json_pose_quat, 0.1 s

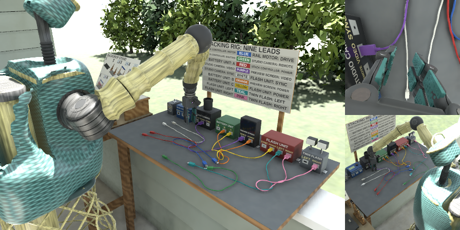R 799 -23 73, 0 -1 -100, -92 40 0, 35. Base. Camera -338 -1051 739, 64 67 -38, 71 -70 -2
{"arm": {"position": [0.799, -0.023, 0.073], "rotation": [0.003, 0.546, -0.838, 0.004], "gripper": 0.035}, "base": [0.000, 0.000, 0.000]}

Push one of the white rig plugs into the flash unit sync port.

{"arm": {"position": [0.800, 0.039, 0.070], "rotation": [0.001, 0.605, -0.796, 0.000]}}
